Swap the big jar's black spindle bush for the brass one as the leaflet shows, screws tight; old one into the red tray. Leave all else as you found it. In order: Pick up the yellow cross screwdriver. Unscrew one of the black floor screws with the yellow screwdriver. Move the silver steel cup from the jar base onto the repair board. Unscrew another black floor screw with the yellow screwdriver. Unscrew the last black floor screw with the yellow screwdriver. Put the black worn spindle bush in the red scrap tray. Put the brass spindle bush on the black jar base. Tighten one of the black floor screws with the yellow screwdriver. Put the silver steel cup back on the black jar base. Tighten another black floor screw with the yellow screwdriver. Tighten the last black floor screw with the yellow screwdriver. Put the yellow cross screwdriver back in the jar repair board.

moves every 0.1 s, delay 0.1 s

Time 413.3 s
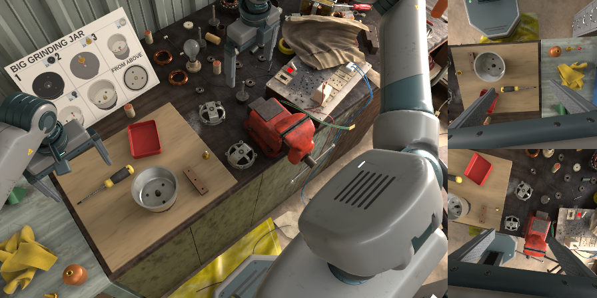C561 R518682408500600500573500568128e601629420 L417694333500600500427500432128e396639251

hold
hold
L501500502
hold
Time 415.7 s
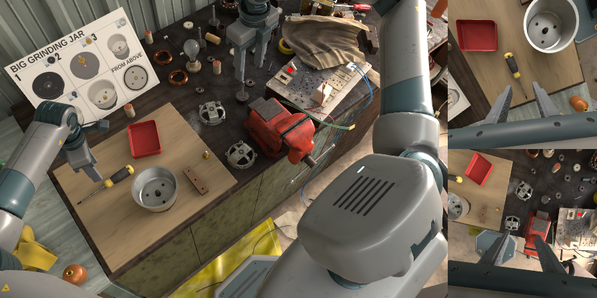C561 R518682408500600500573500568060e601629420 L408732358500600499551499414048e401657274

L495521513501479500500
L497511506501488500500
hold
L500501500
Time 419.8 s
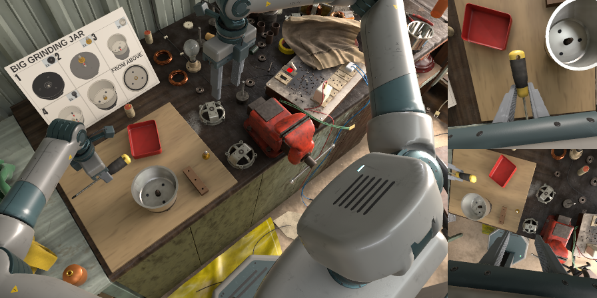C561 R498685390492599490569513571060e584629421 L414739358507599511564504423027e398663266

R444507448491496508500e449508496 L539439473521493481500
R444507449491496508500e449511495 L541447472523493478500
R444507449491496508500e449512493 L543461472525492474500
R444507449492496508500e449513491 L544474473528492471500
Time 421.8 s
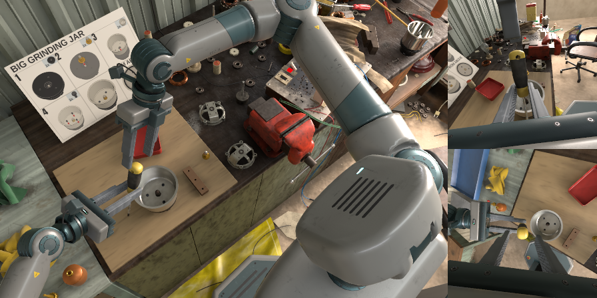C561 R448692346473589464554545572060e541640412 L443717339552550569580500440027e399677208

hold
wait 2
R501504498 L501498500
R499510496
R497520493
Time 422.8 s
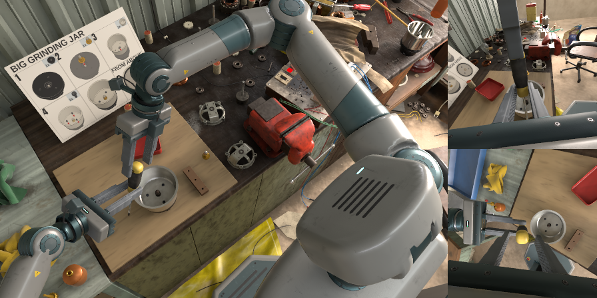C561 R446702343473590464554545572060e536646410 L443716339552550569580500440027e399677208

R494526489
R496518492
R498511495500501501500
R500506497
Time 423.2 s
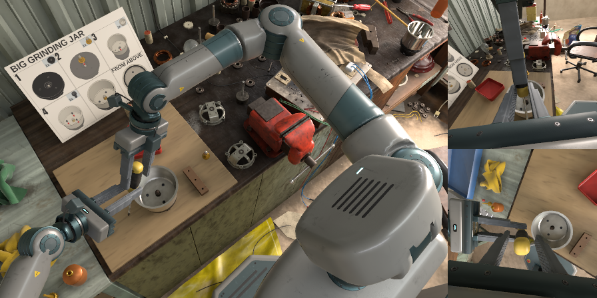C561 R443710340473589464554545571060e534650409 L443716339552550569580500440027e399677208

hold
R501500500
hold
R501499500500500500460
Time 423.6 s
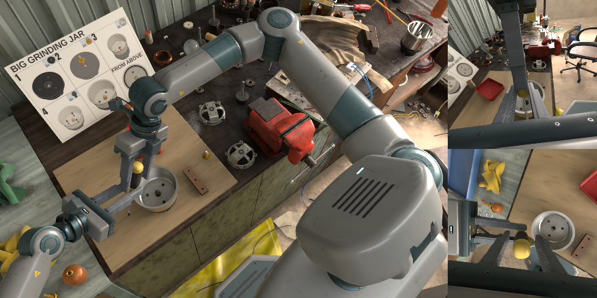C561 R443711339473589464554545571060e533651409 L443716339552550569580500440027e399677208

R502499500500500500460
R502499500500500500460
R502499500500500500471
hold
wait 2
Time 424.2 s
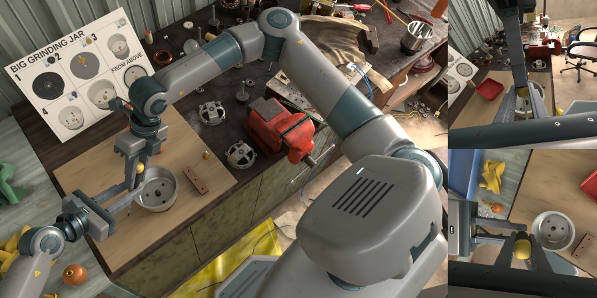C561 R443711339473589464554545571029e533651409 L443716339552550569580500440027e399677208

hold
R503499501
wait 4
L501499499500500500540
L501499499500500500540
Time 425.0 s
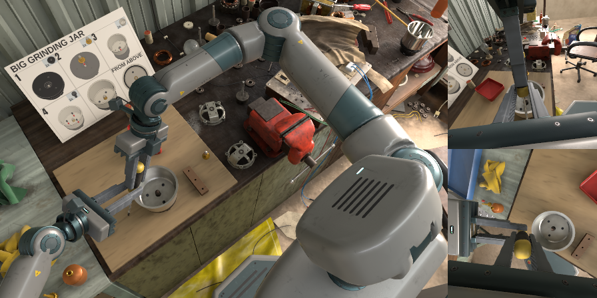C561 R443711339473589464554545571029e534651409 L443716339552550569580500440030e399677208

L501499499500500500540
L502499500500500500540
L502499500500500500540
L502499500500500500532
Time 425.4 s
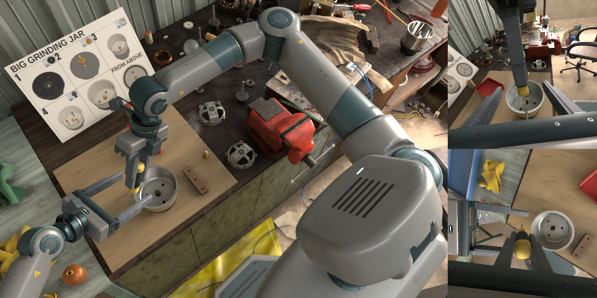C561 R443711339473589464554545571029e534651409 L443716339552550569580500440106e399677208

hold
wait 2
L501499500
R501498501500503498500e499494499 L500502498
R501495502499510495500 L498508495
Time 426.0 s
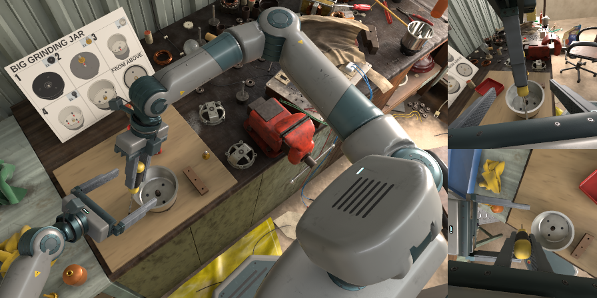C561 R443711340473589464555545571029e534650409 L443717339552550569580500440127e399677208

R501491503498521490500 L494517490
R501486504496535483500 L489528484
R501482505496547479500 L488537482
R501480507496555476500 L490542485
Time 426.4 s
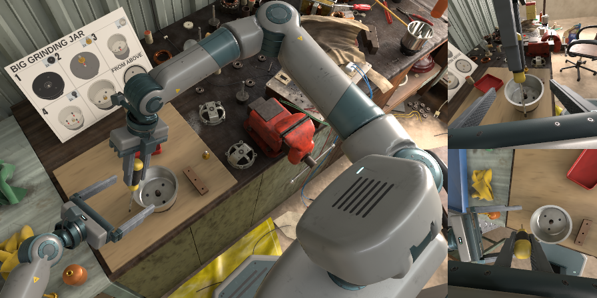C561 R443708341477592470581535546029e531643407 L439725335553550569580500440127e401680204

R501479507497559477500e484458480 L496542492
R500480508497562478500 L502537500
R501483508498563480500 L506530505
R501488508499564482500 L506521506
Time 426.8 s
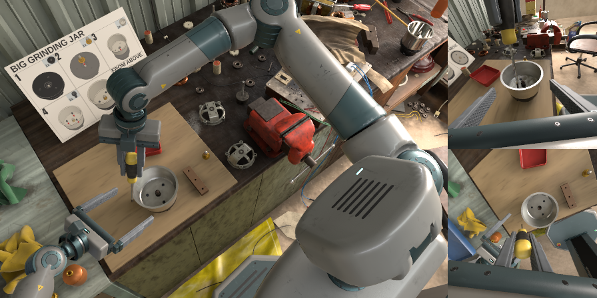C561 R443702343485597480597511480029e526629400 L439738333553550569580500439127e403686204

R501491507500564483500e487469477 L505513505
R501494506500565485500e487470476 L503506502
R501495506501565487500
R501496506503566489500
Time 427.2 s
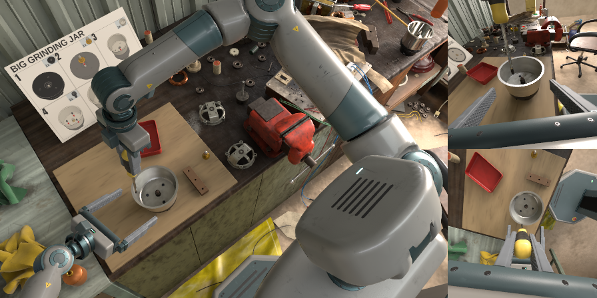C561 R443700346492599490551495414029e523619393 L439741335552550569580500440127e403688205

R501496506504565490500
R501497506504563491500
R501497505504554493500
R501498504504542496500e490484480
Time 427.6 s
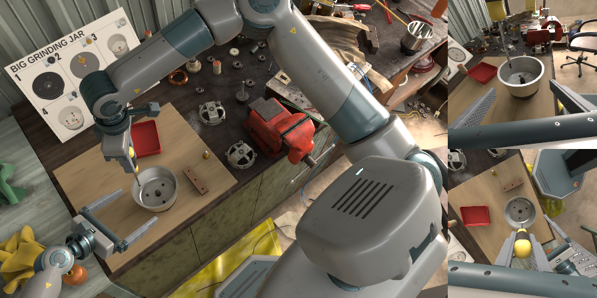C561 R442699347498600497491497400029e519611385 L439741335552550569580500440127e403688205

R501497503503528498500e493489485
R501498502502515499500
hold
hold
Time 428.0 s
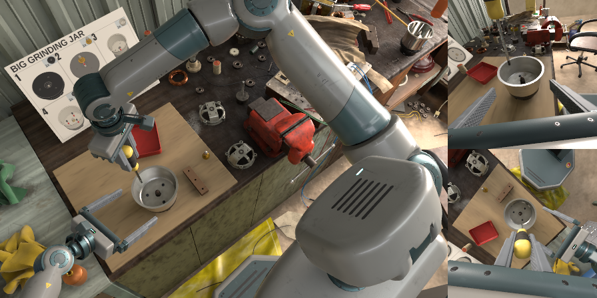C561 R442699348500600500467500406029e518608381 L439741335552550569580500440127e403688205

hold
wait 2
R502499499e497514508
Re497527516
Re496538521
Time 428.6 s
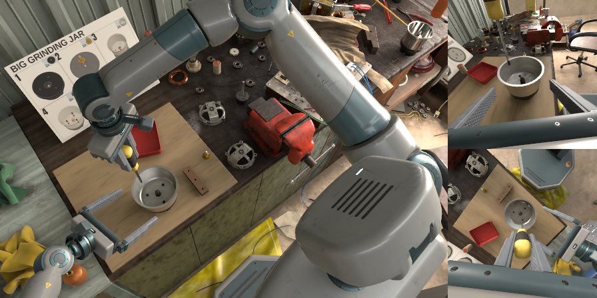C561 R442699348500600500467500406029e518611383 L439741335552550569580500440127e403688205

Re496543521
R502499501500501500500e495544518
Re494546515
Re492549512
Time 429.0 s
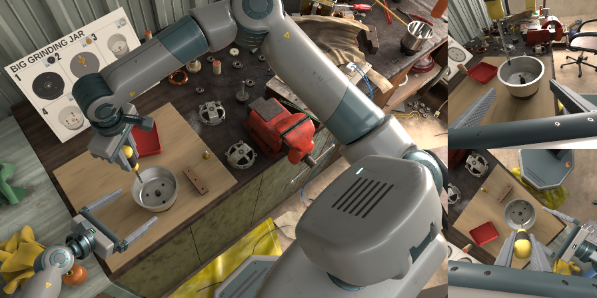C561 R442699348500600500467500406029e517624390 L439741335552550569580500440127e403688205

Re493548510
Re492539505
hold
hold
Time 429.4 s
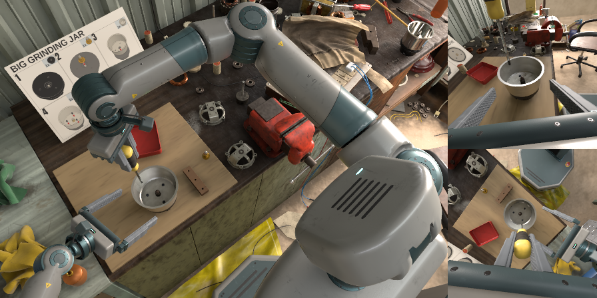C561 R442699348500600500466500406029e515637393 L439741335552550569580500440127e403688205

hold
hold
hold
R502500500500508500500 L503501503
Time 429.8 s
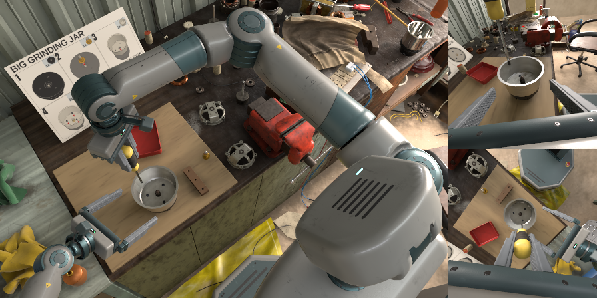C561 R442699348500600500466500406029e515638393 L439741335552550569580500440127e403688205

R502501500500518500500 L506504507
R502505500500535501500 L511509513e497506516
R502511500500549501500 L515513519
R502521500500560501500 L519516524
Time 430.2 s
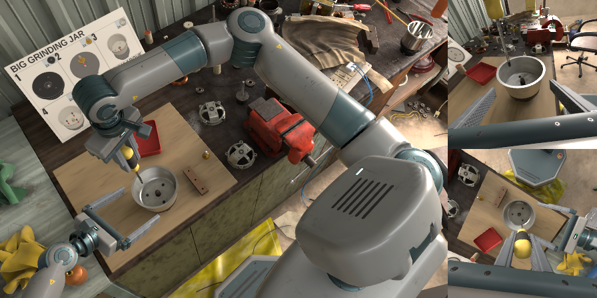C561 R442701348500600500438500422029e515638393 L442744338553550569580500440127e402690209

R502529500500566500500 L521518527
R502536499500568500500 L521518527
R502537499500565500500 L520517524
R502531499500553500500 L517514521501499501500
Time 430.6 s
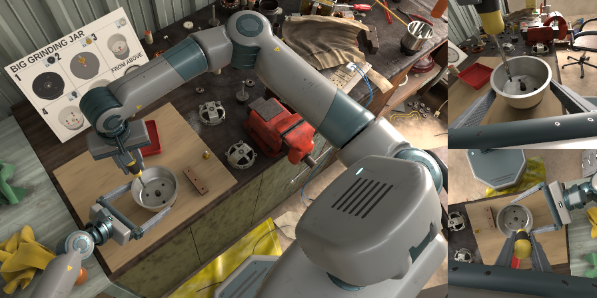C561 R443712348500600501401500486029e515641393 L448750347553550569580500439127e402695219

R502522500500538500500 L515512517
R501512500500522500500 L511508513
R501505500500511500500 L508505508
R501501500 L505502504
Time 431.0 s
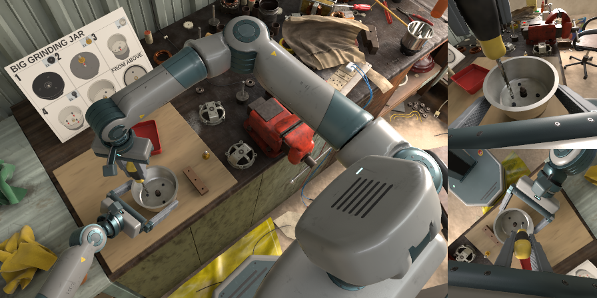C561 R443718348500600501402500520029e514644393 L452754352552550570580500440127e402697224

L503500502500500500460
L502499501500500500460
L502499500500500500490
L502499500500500500490
L502499500500500500490
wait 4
R500506499
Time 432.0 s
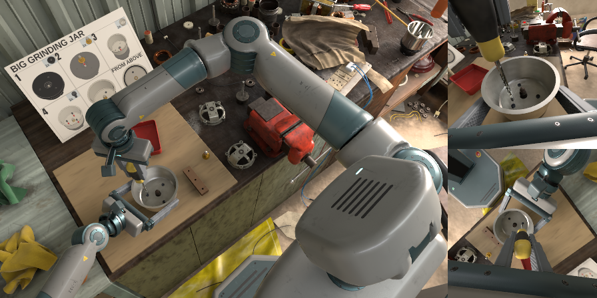C561 R442718348500600501402500521029e514644393 L452754352552550570580500440122e402698225

R499512498499495501500
R499514498499475501500
R501509499500453501500
R502504500500436501500
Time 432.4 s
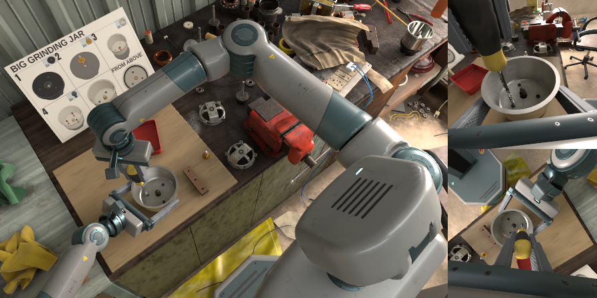C561 R442721348500600500401500489029e514647393 L452754352552550570580500440122e402698225

R502505500500429501500
R502505500500426501500
R502505501500425501500
R502505501500425501500
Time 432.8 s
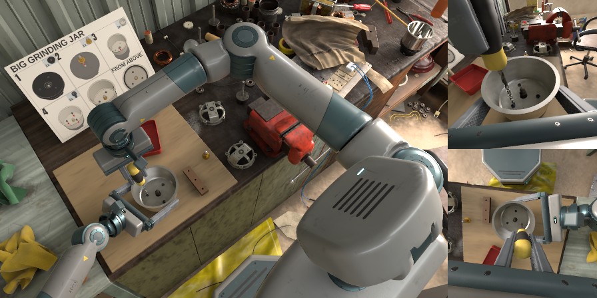C561 R442721348500600500433500426029e514649393 L452754352552550570580500440122e402698225

R502505501500425501500
R501505501500426501500
R501505501500426501500
R501505500500425501500
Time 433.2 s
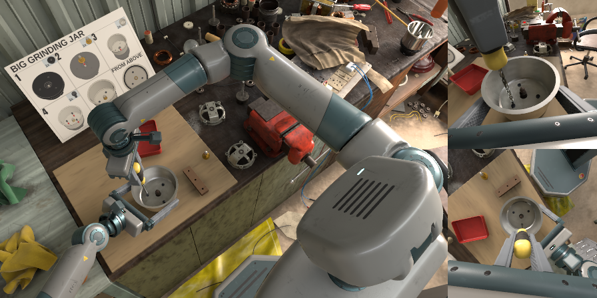C561 R442721348501600500522500402029e514650394 L452754352552550570580500440122e402698225

R501505500499425501500
R501505500499425501500
R501505501499425500500
R501505500500425500500
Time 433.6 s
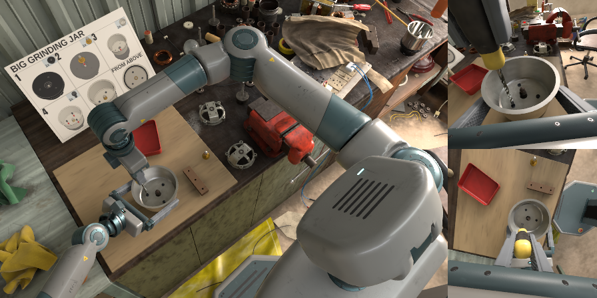C561 R442721348500600500588500453029e514651394 L452754352552550570580500440122e402698225

R501505500500425500500
R501505500500425501500
R501505501500425501500
R501504501500425501500
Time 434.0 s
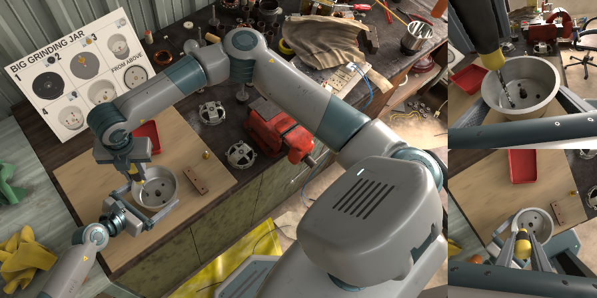C561 R442721348500600500594500535029e514652394 L452754352552550570580500440122e402698225

R501504500500425500500
R501504500500426500500
R501504500501426501500
R501504500500428501500
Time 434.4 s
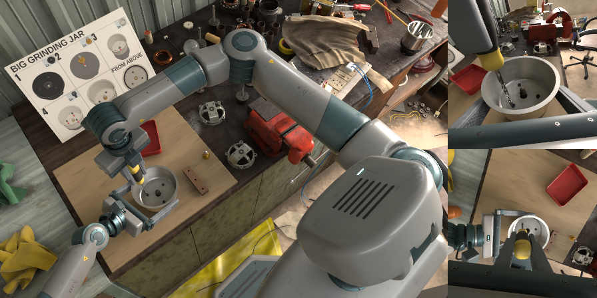C561 R442721348501600500545500589029e513653394 L452754352552550570580500440122e402698225

R501503500500446501500
R501502500500472501500
R501499500501509501500
R501495500501540501500e499494499
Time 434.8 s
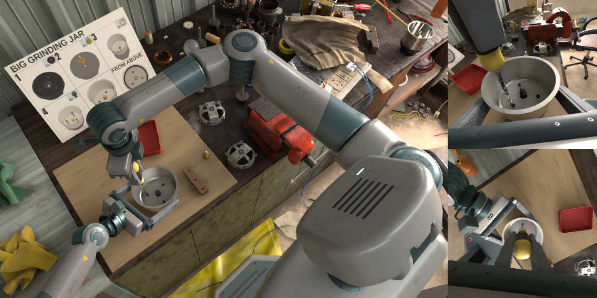C561 R442721348501600500511500599029e513653394 L452754352552550570580500440122e402698225

R501494501500561501500e500493500
R502494500500571501500e499493499
R503497500499573500500e499496499
R503498500499574500500
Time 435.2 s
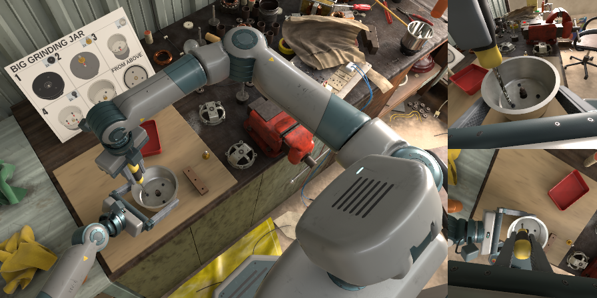C561 R442720348500600500578500562029e514651394 L452754352552550570580500440122e402698225

R502498500499574500500
R502498500500574500500
R502499499500574500500
R502499499500574500500
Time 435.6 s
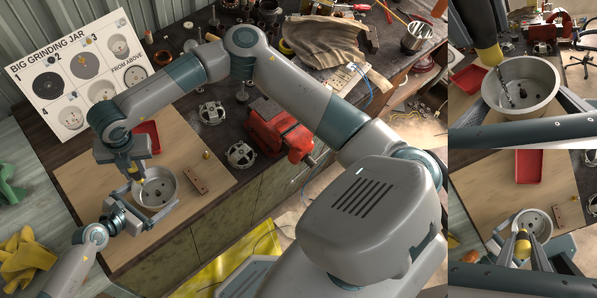C561 R442720348500600500598500482029e514650394 L452754352552550570580500440122e402698225

R503499499500574500500
R503499500500574500500
R502499500500575500500
R501499499500575500500
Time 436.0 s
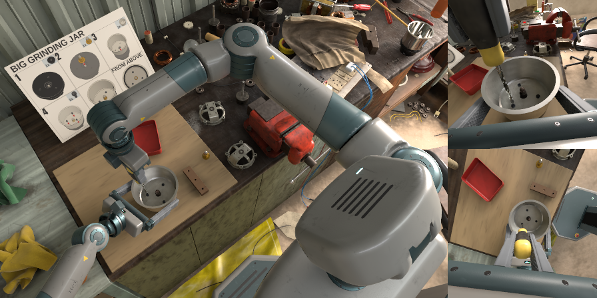C561 R442720348500600500560500420029e514649394 L452754352552550570580500440122e402698225

R501498499500574500500
R501498499500574501500
R501498499500574501500
R501499499500575500500
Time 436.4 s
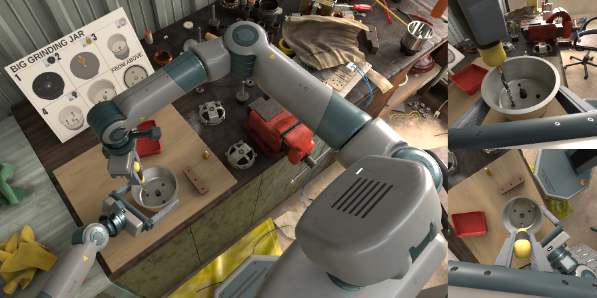C561 R442720348500600500480500402029e514647394 L452754352552550570580500440122e402698225

R501499500500575500500e499493498
R501499500500574500500
R501499500500574500500
R501501500500574500500
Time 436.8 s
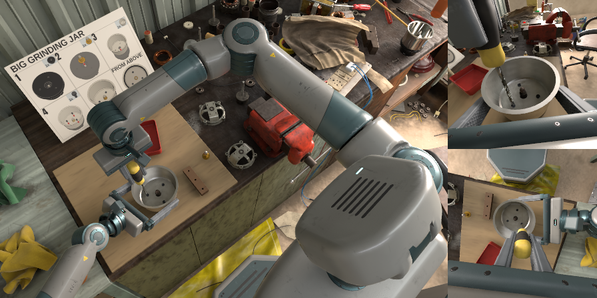C561 R442720348500600500408500461029e514645393 L452754352552550570580500440122e402698225

R501503500500573500500
R501505500500555500500
R501506500500532500500
R501505500
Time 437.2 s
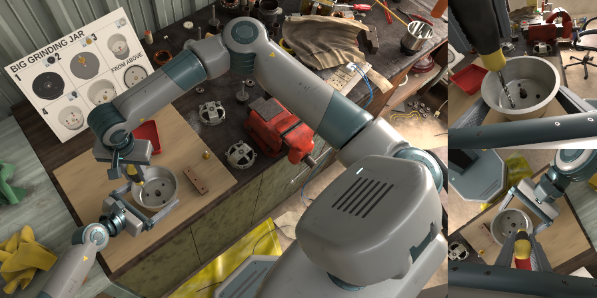C561 R442721348500600500402500517029e514644393 L452754352552550570580500440122e402698225

hold
R502505500500501500500
hold
hold
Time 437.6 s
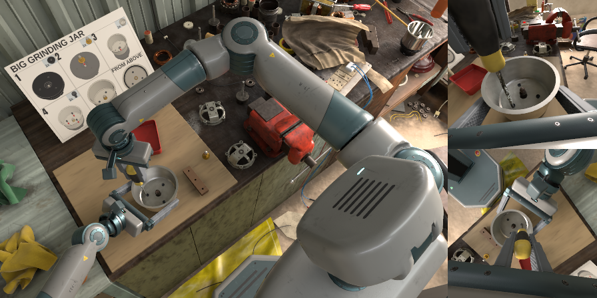C561 R442721348500600500402500520029e513644393 L452754352552550570580500440122e402698225

R502504500500476500500
R503503500500452500500
R503503500500434500500
R503503500500427501500
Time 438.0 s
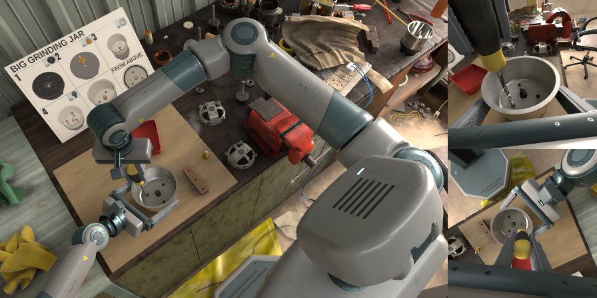C561 R442721348500600500402500480029e514645393 L452754352552550570580500440122e402698225

R503503500500425500500
R502503501500424500500
R502503501500424500500
R502503501500424501500
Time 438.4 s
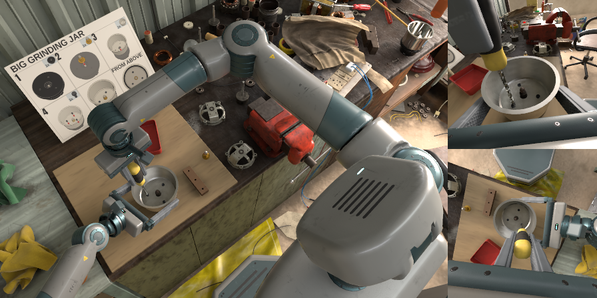C561 R442721348501600500460500408029e514647393 L452754352552550570580500440122e402698225

R502503501500425501500
R502503501500425501500
R501503501500424501500
R501503501500424501500
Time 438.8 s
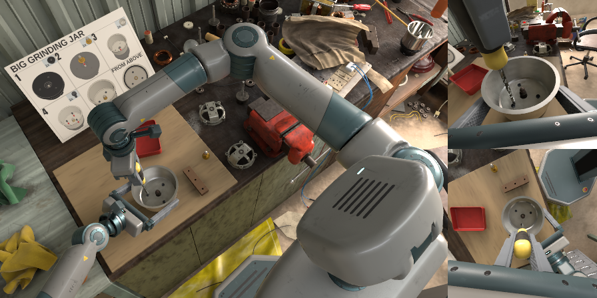C561 R442721348501600500532500405029e514649394 L452754352552550570580500440122e402698225

R501503501500424501500
R501503501500424501500
R500503501500424501500
R500503501499424501500
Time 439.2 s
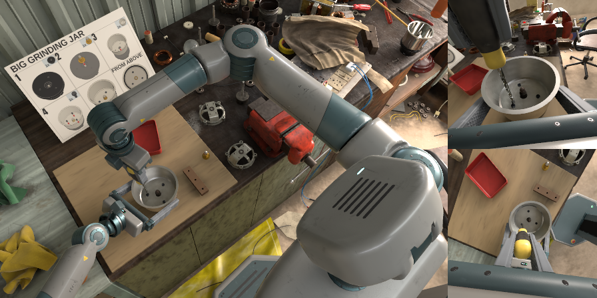C561 R442721348501600500596499472029e514650394 L452754352552550570580500440122e402698225

R500503500499425501500
R500503500499425501500e500502500
R500503499499424501500
R500503499499424501500
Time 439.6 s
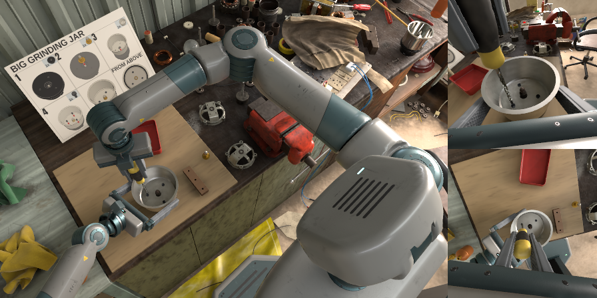C561 R442721348501600500584499554029e513650394 L452754352552550570580500440122e402698225

R501503499500424501500
R501503499499424501500
R501503499499427501500
R501502499499446501500
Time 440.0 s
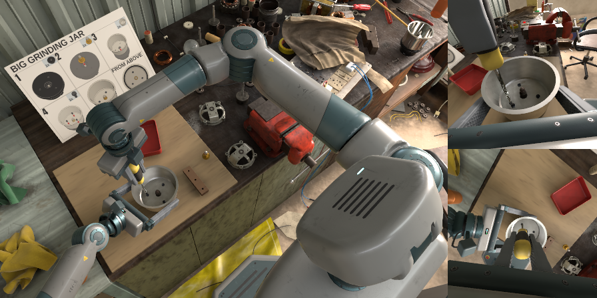C561 R442721348501600501526499597029e513651394 L452754352552550570580500440122e402698225

R501500499499471501500
R501497499500508501500
R501493500500539500500
R502492500500560500500
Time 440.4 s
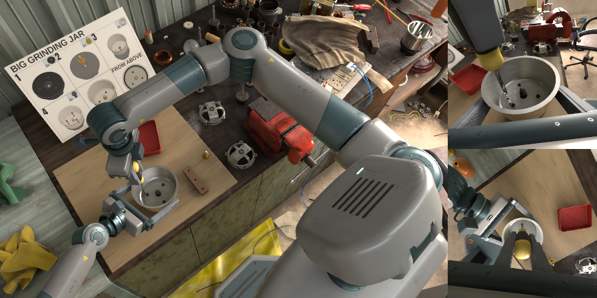C561 R442721348500600501519499598029e514651394 L452754352552550570580500440122e402698225

R502493500499570500500
R503497500499573500500
R503498500499574500500
R503499500500574500500
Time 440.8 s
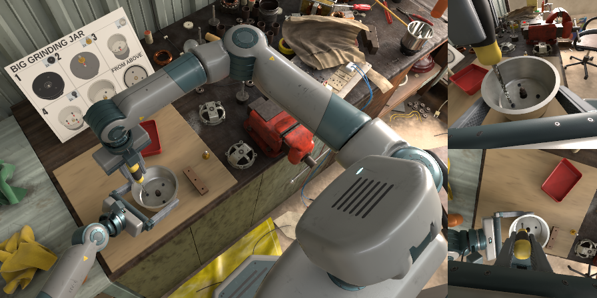C561 R442719348500600500590500544029e514650394 L452754352552550570580500440122e402698225

R502499499500574500500
R502499499500575500500
R502499499500575500500e500493499
R502499500500574500500
